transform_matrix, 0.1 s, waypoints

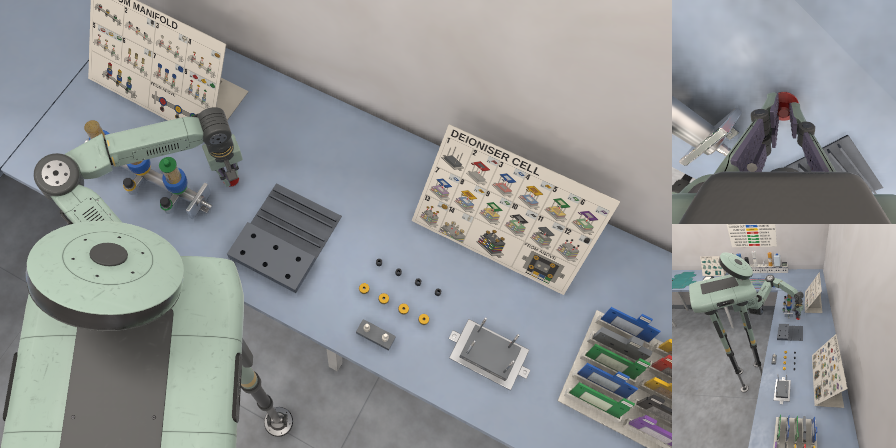R 624 -75 33, 0 0 -100, 38 -92 0, 14. Base. Camera -268 -394 1771, 40 2 -92, 1 -100 -2
matrix: 0.923 0.384 0.002 0.624 0.384 -0.923 0.003 -0.075 0.003 -0.002 -1.000 0.033; gripper: 0.014
base: 0.000 0.000 0.000

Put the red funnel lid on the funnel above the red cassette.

matrix: 0.923 0.384 0.003 0.625 0.384 -0.923 0.003 -0.071 0.004 -0.002 -1.000 0.062; gripper: 0.000
